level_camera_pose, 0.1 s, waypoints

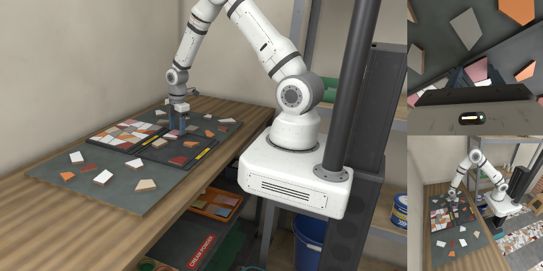R -91 535 1270, 0 100 1, 64 1 -77, 59. Base. Camera 573, 1 40 92, 100 -4 0
R477634568500600501564501423059 B500500500

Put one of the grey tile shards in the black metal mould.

R476630570500600500564500423059 B501500500
